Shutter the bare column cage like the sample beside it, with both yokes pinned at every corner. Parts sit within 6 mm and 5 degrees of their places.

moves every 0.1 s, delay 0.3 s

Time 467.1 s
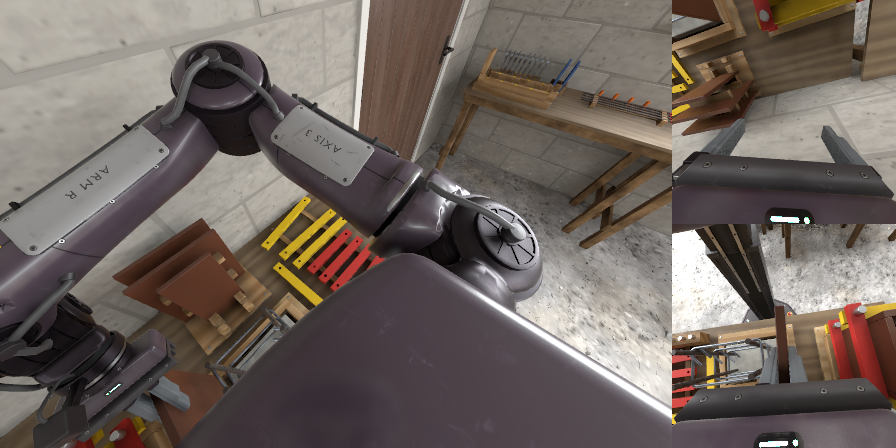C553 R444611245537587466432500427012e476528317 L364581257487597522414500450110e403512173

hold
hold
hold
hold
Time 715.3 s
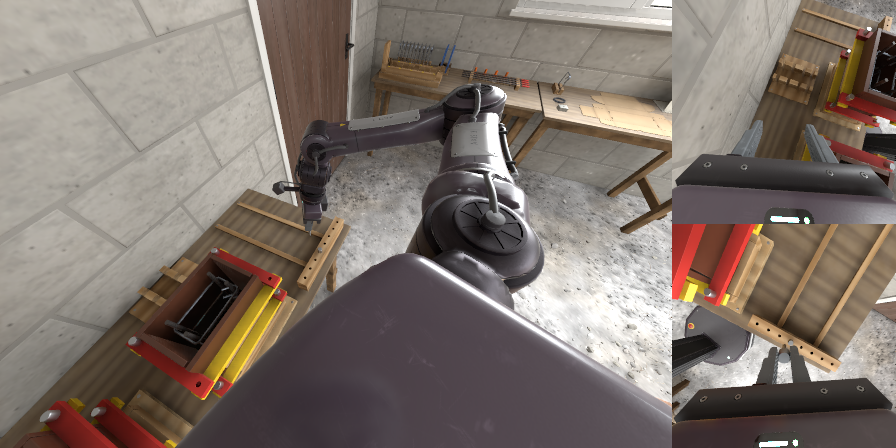C554 R481639353483598498484499599017e564549349 L335599255508587549599500483060e392534177

R475485453500494500500e460493508
R479491458499495500500e462496505
R482495465499495500500e464496502
R487498473500496501500
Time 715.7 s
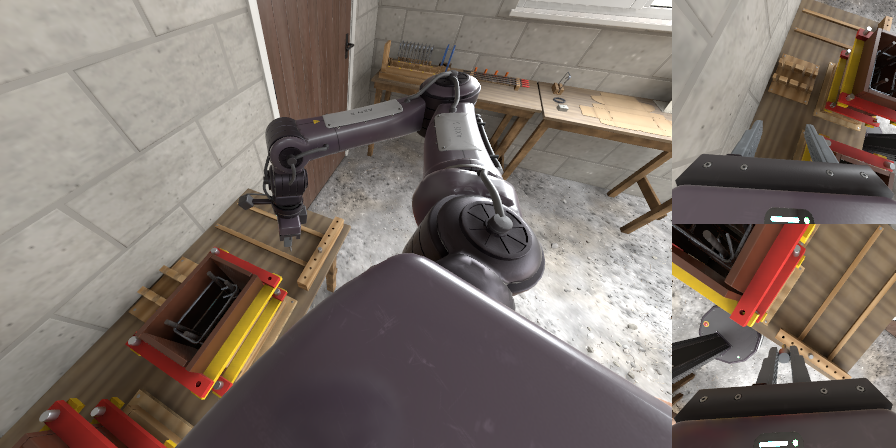C554 R469627332483598496474499597017e551546352 L335599255508587549599500483060e393534177

R491498481500497501500
R495499488
R498500493
R500500497
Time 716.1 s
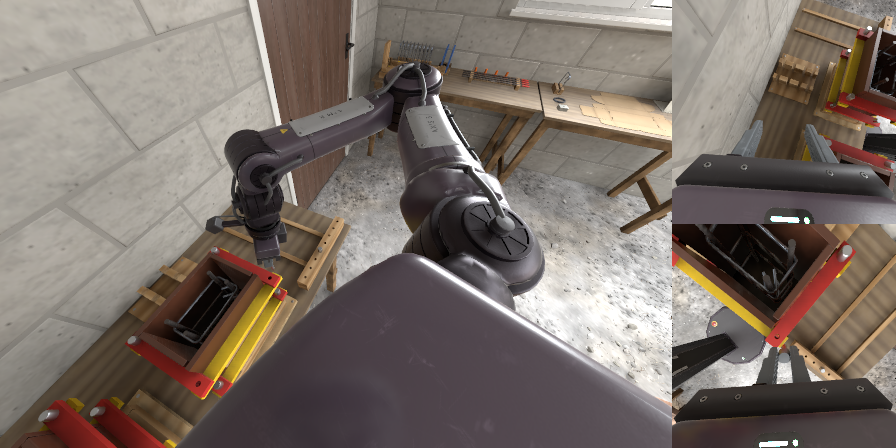C553 R461624316484599495467499594017e537543354 L336599255508587549599500483060e393534178

hold
hold
hold
hold
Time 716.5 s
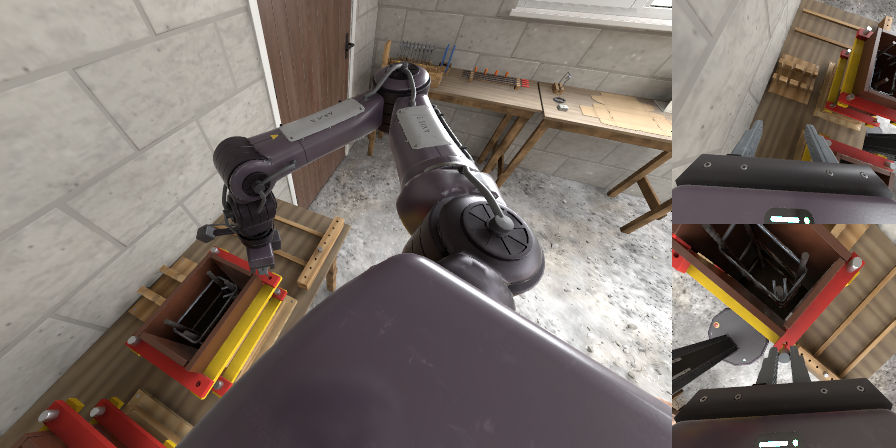C553 R459624312483598494466500594017e533544353 L336599255508587549599500483060e393534177

hold
hold
R502500501
hold
hold
R502499500
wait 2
R501503501
R501506501500499500500
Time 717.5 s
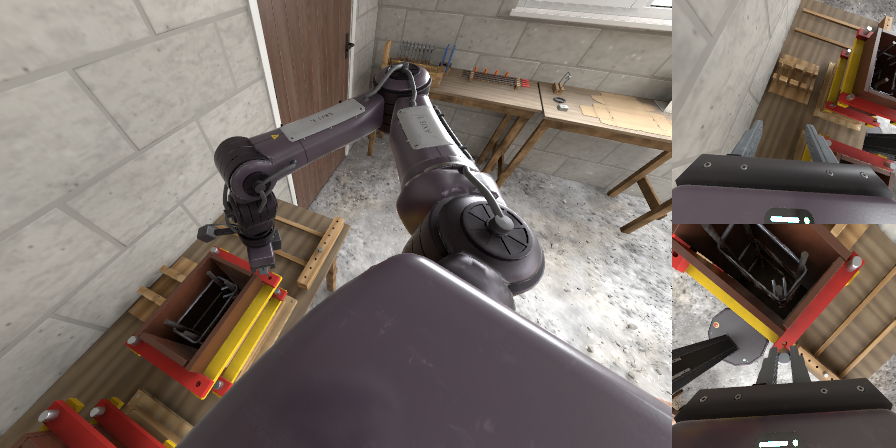C554 R459625313483598494466500594017e533544353 L336599255508587549599500483060e393534177

R502508500
R502508500
R502507500
R503506500
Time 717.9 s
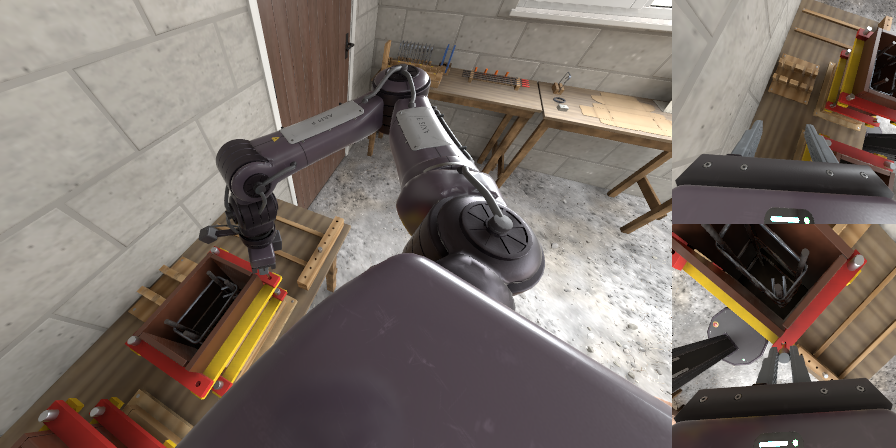C553 R459626313483598494465500594017e533544354 L336599255508587549599500483060e393534177

R504505499
R504504498
hold
hold
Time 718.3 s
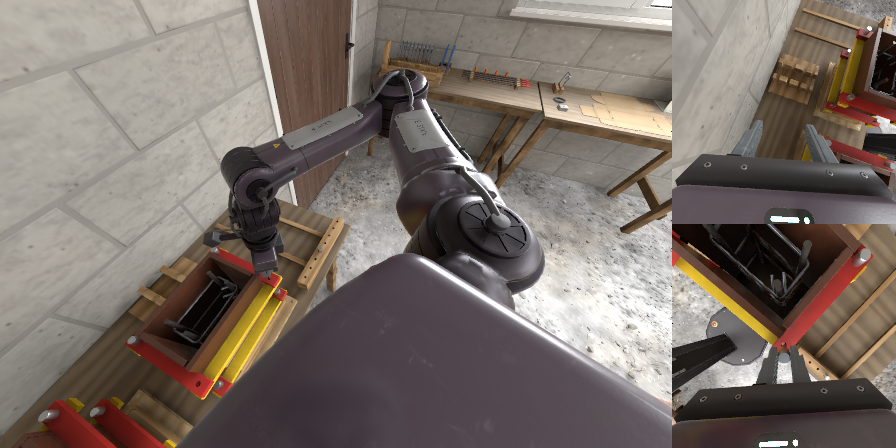C554 R459630313483598494465500594017e533546354 L336599255508587549599500483060e393534177

R502499500
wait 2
R502502500500500499500
R502505499
R502507499
R502508499
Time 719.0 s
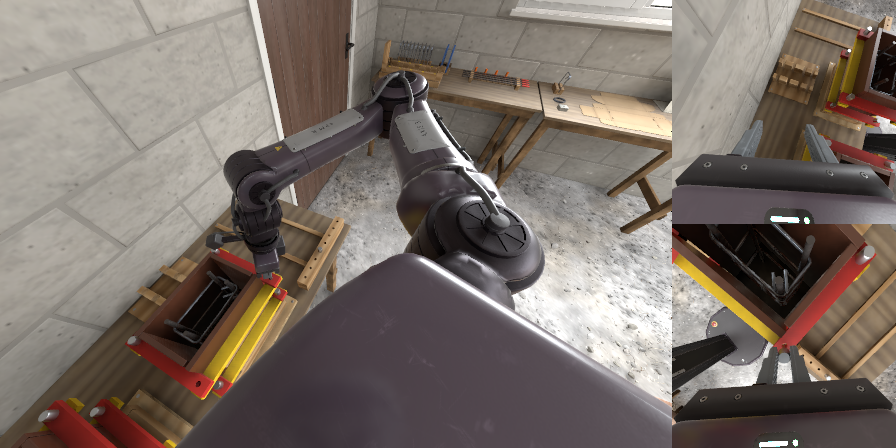C554 R460631313483598494465499594017e533547354 L336599255508587549599500483060e393534177

R502508499
R502509499
R502509500
R502509500
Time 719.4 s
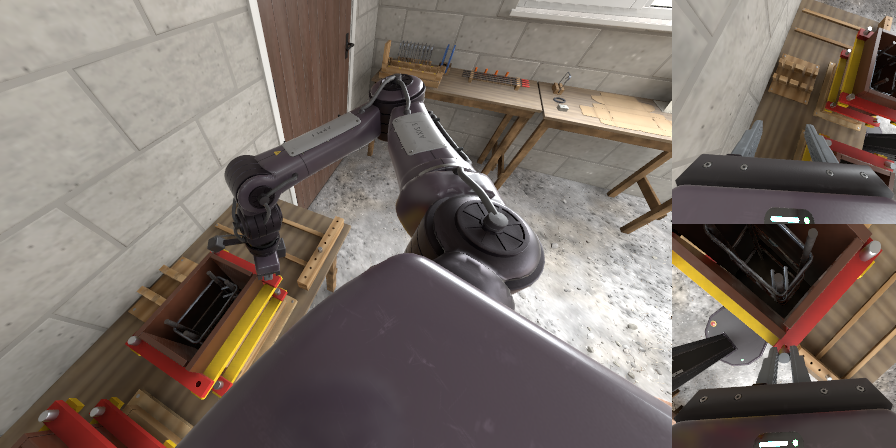C554 R460634313484599495465499594017e533548354 L336599255508587549599500483060e393534177

R502508500
R502505499
R502502499
hold
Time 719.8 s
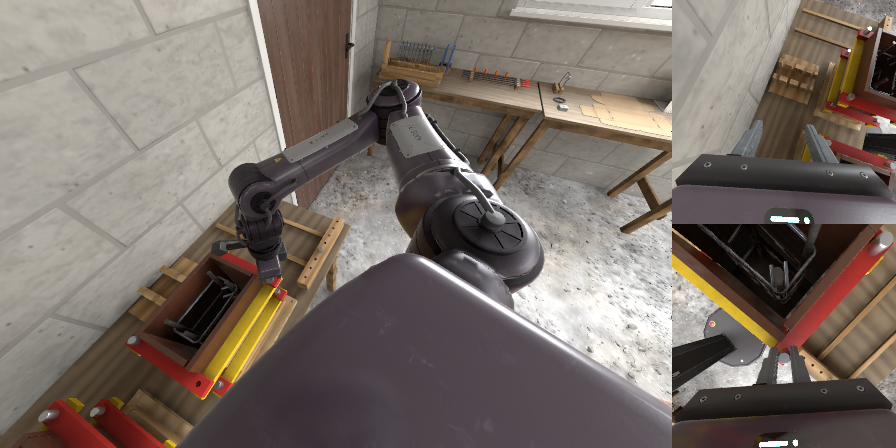C554 R460638313484599494465500594017e532550353 L336599255508587549599500483060e393534177

hold
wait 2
R502500500500501500510
hold
hold
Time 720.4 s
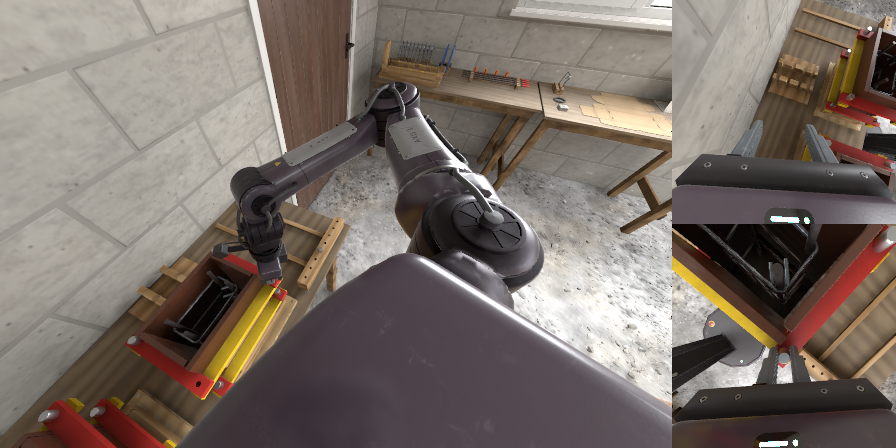C554 R460639312484599495465500594017e532551353 L336599255508587549599500483060e393534177

hold
hold
R501499500
R504495501
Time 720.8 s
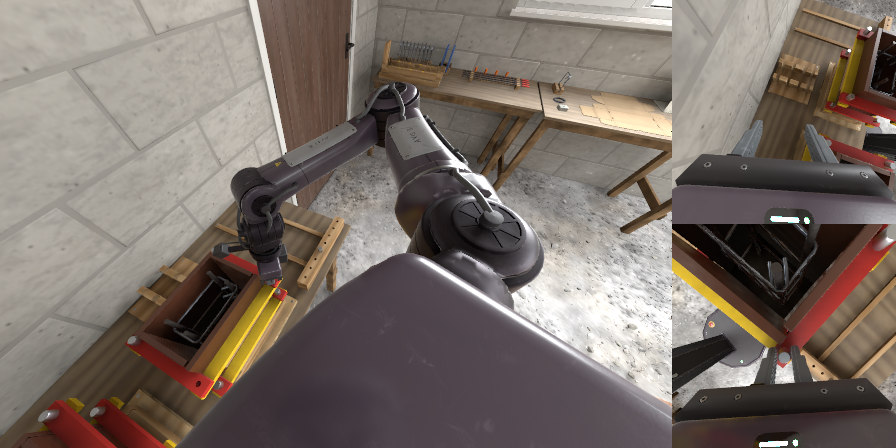C554 R460640313484599495466500594026e532551353 L336599255508587549599500483060e393534177

R510488504
R517486509499497501500e522491500
R522491517499494502500
R523505525499490502507
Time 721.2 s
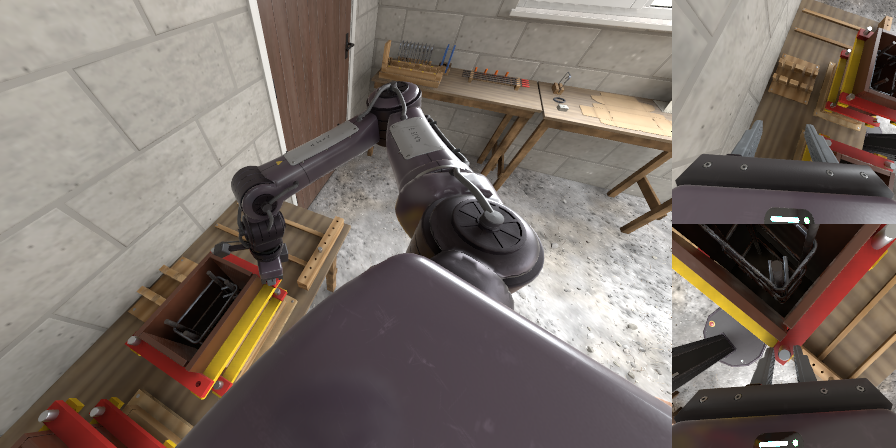C554 R461638313484599495466500594027e532551354 L336599255508587549599500483060e393534177

R521521532498486503500
R519532535497483504500
R518536537497482504500
R519537537497481504500
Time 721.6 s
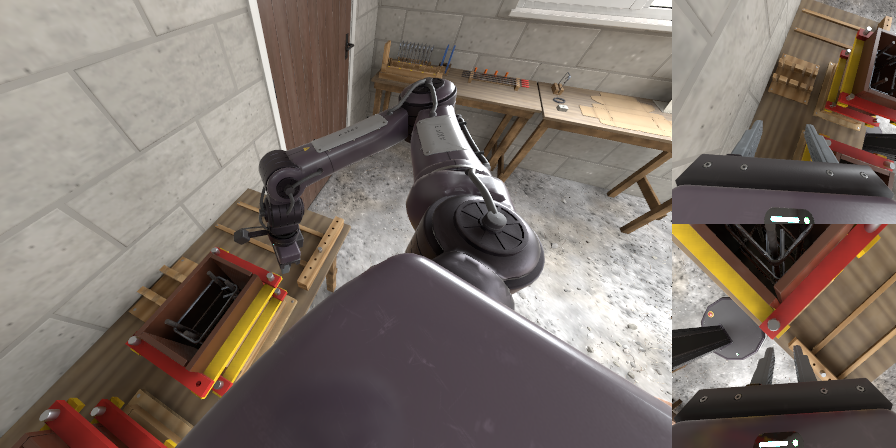C553 R469638322482598491455500589027e546549353 L335599255508587549599500483060e393534178

R519537537497481505500
R520537536497482504500e495506501
R520537536497482504500e485507504
R517534534497483504500
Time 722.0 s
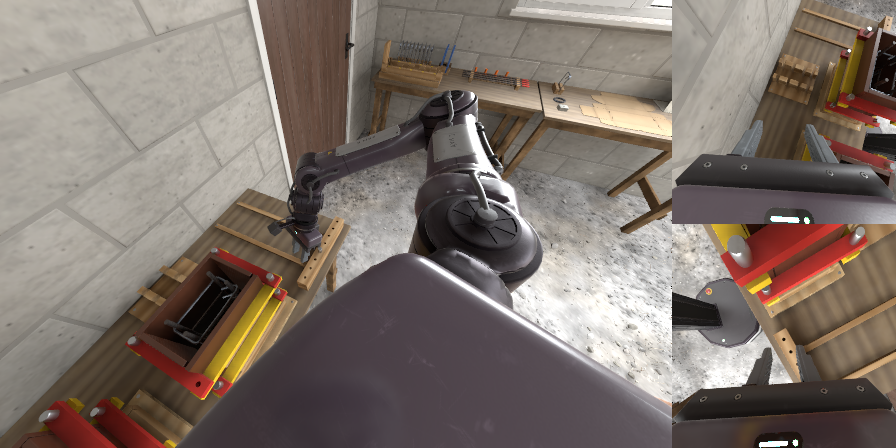C554 R477654338481596480432501574034e557553351 L335599255508587549599500483060e393534177

R516531530497485502500
R512524523498488502500
R509516515499491501500
R506509509500495501500
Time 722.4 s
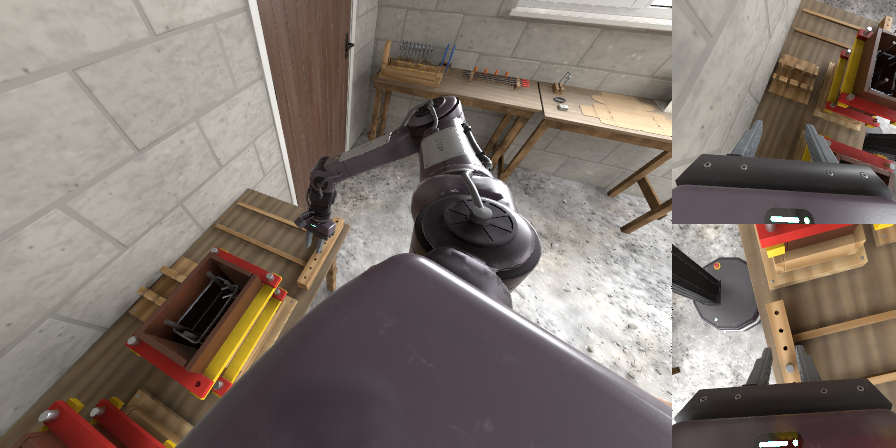C554 R485670353482594470416501554034e554556351 L335599255508587549599500483060e393534177

R504505505500497500500
R503502502
R501500501
hold
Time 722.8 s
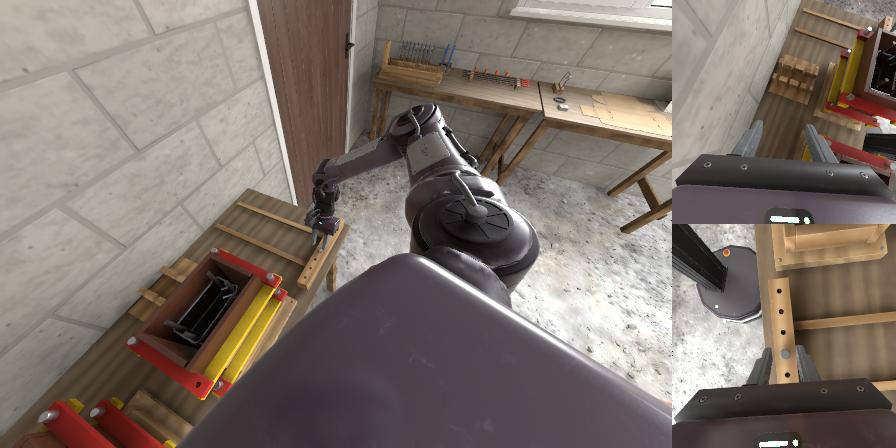C554 R489677360484593466410500543034e547560352 L336599255508587549599500483060e393534177

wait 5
R500499499
hold
hold
hold
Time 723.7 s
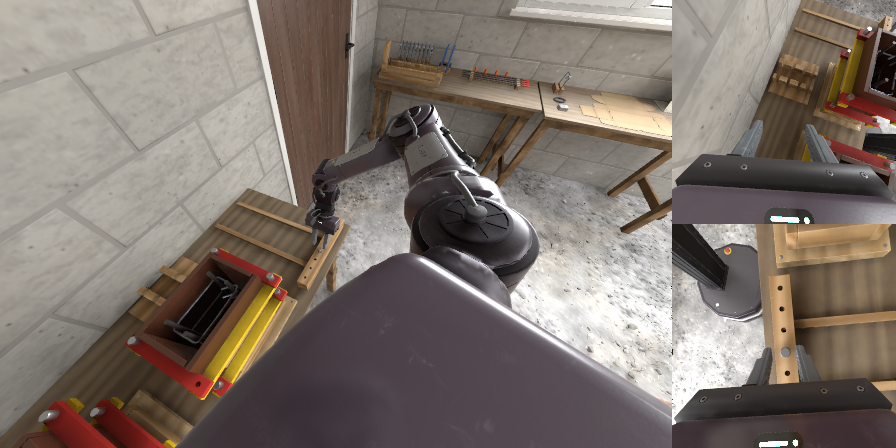C554 R489678360485593466409501543034e546560352 L335599255508587549599500483060e393534177

R501508499500499501500
R501517499
R501518499
R500515500
R501512500
R501508499500500501466
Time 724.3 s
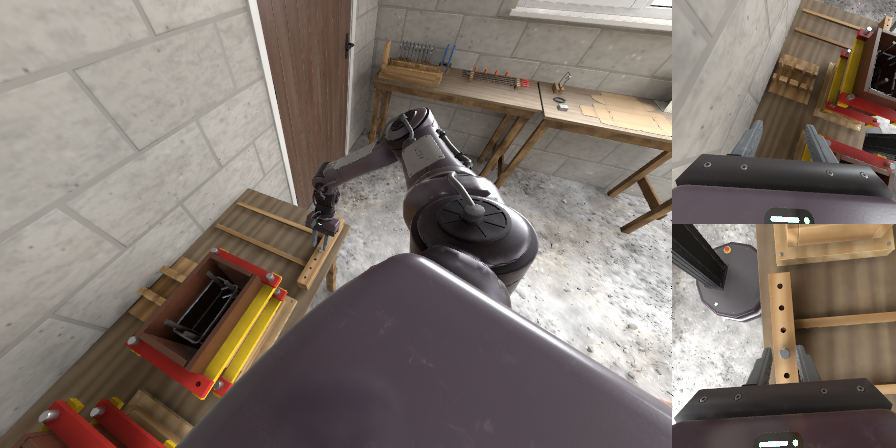C554 R489681360484593466409500542034e544563352 L335599255508587549599500483060e393534177

R501504499
hold
hold
hold
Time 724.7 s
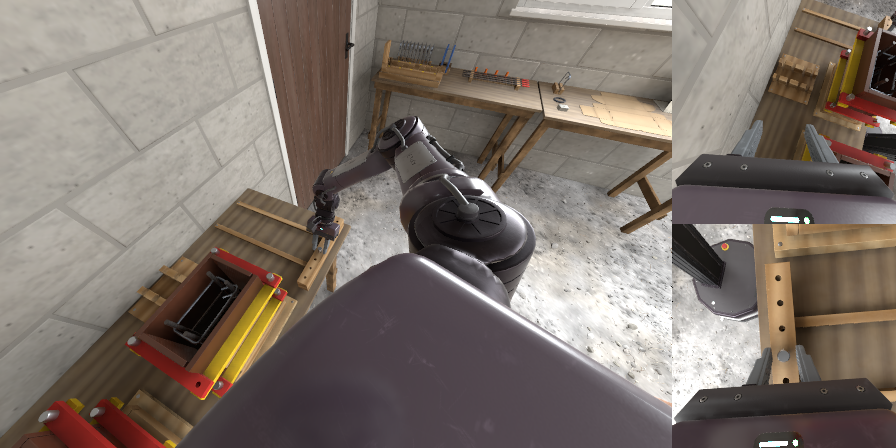C554 R489687360484592465409500542034e541566351 L336599255508587549599500483060e393534177

hold
hold
hold
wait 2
R501497499
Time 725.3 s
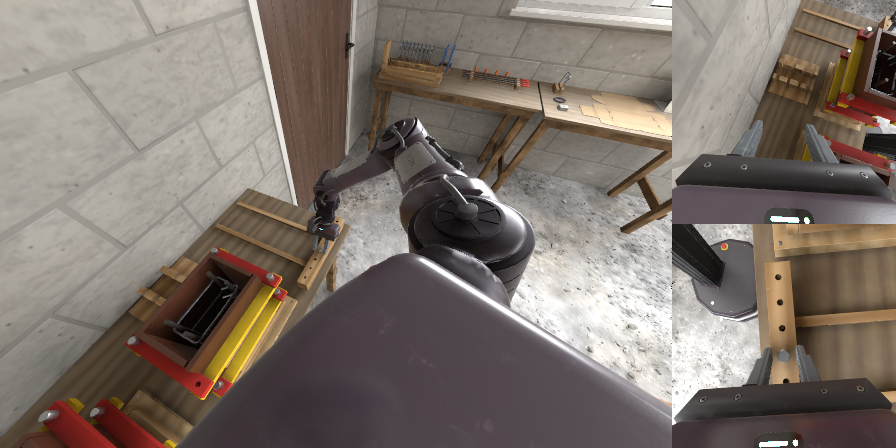C554 R489687360484592465409500542027e541566351 L335599255508587549599500483060e393534177

R501489499
R501480500
R501474500
R501472499
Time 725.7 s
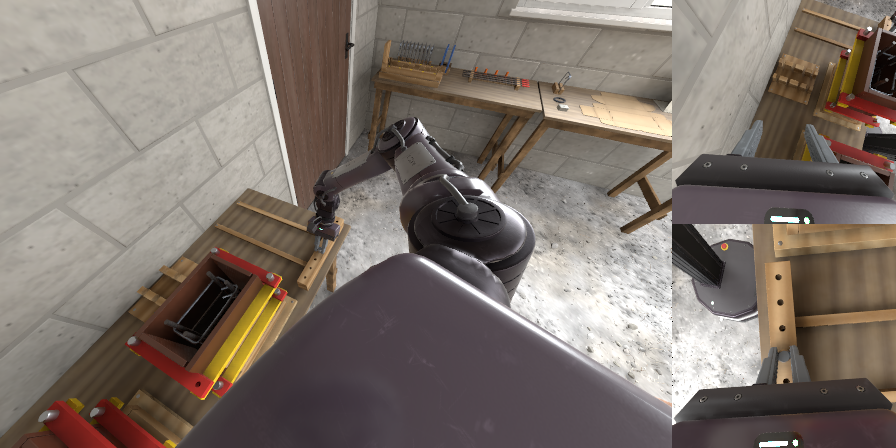C554 R489687360484592465409500542017e542566351 L336599255508587549599500483060e393534177

R500471498
R499469495500499500500e507484502
R498465483500497500500
R497461469500495500500
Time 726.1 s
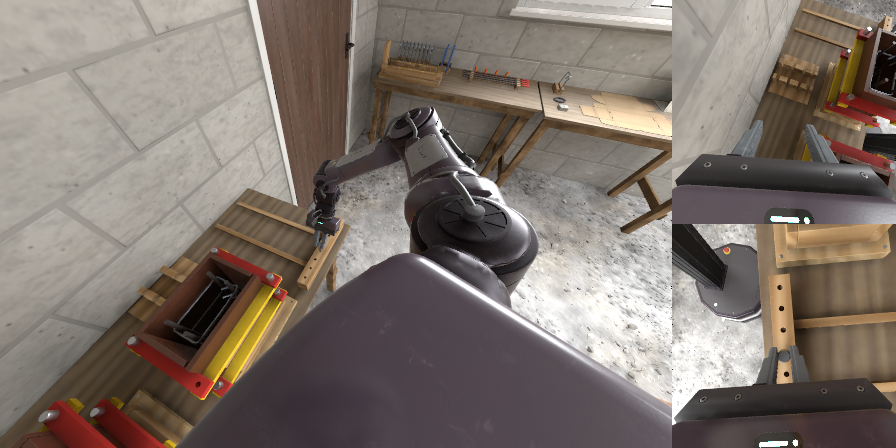C554 R489677360484592466409499542017e547561352 L336599255508587549599500483060e393534177

R495459460500493500500
R494459456499491499500
R493461454499491499500
R492462453499491500500
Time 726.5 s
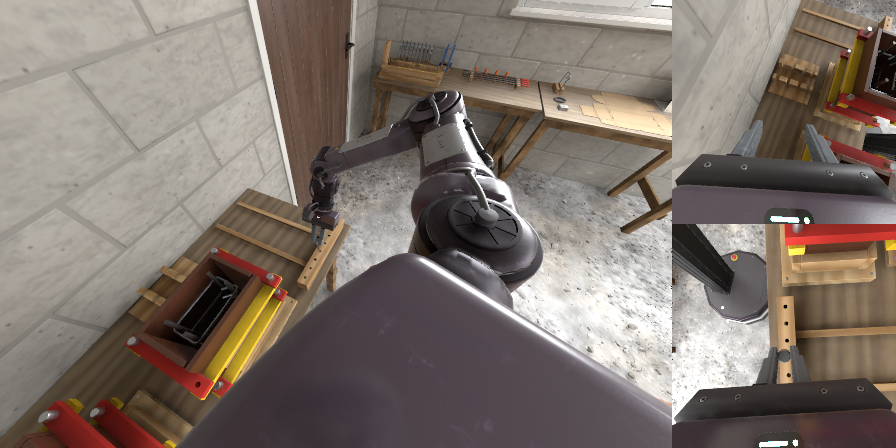C554 R488662353485593465407499538017e555553351 L336599255508587549599500483060e393534177

R490464452499491500500
R489465452500491500500e487490503
R487467451500491500500e479487505
R485470450499490500500
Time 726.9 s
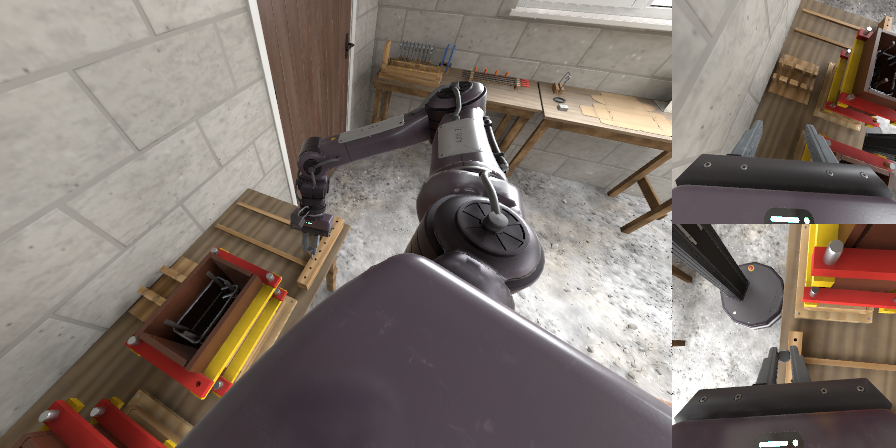C554 R484645334490593464403499525017e559549350 L335599255508587549599500483060e393534177

R482474450499490500500
R479478449499490500500
R476482449499489500500
R473486450500489500500
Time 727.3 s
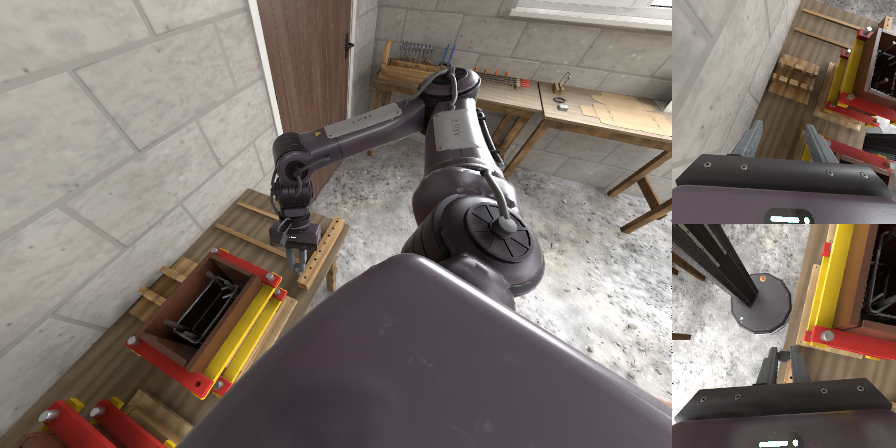C554 R478630312495593463401500511017e551544352 L335599255508587549599500483060e392534178

R469490451500489500500e435492492
R466494453499490501500e435493483
R463498455499490501500
R463501458500490501500
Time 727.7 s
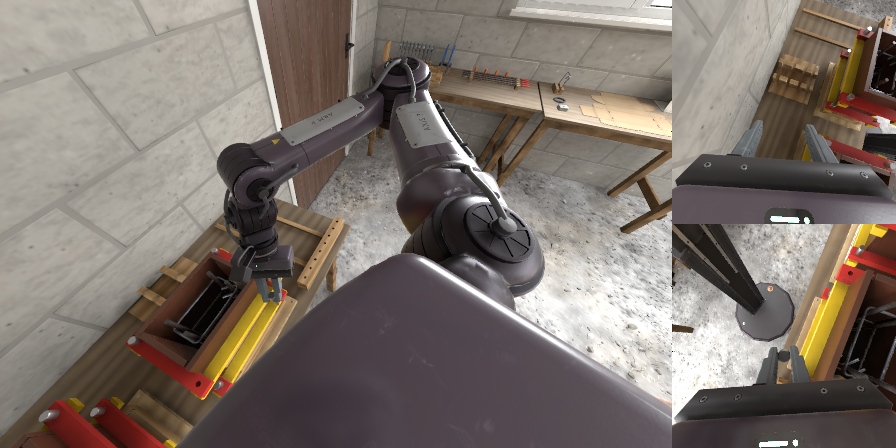C554 R467622290502593463400500495017e529541353 L335599255508587549599500483060e393534177

R465502463500491501500
R469504468500492501500
R473504473500494501500
R476504478500495500500
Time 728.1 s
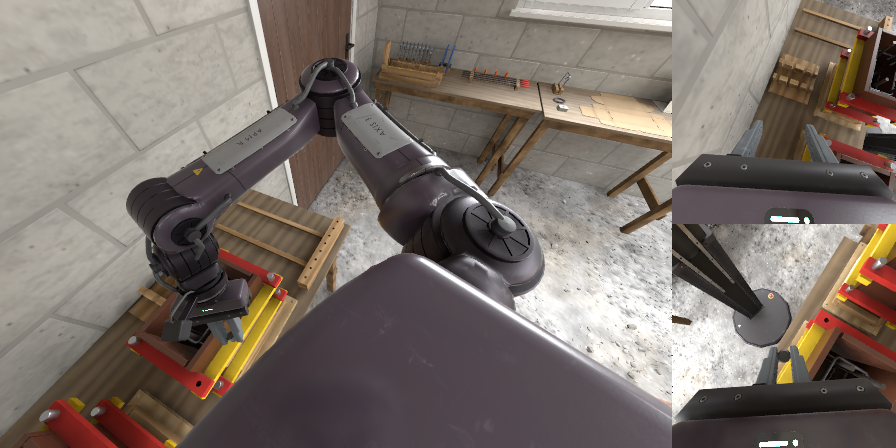C553 R451621270508593463402500479017e501540344 L336599255508587549599500483060e393534177

R482503484500496500500
R488502489500497501500e486497485
R492501493500498501500
R495500495
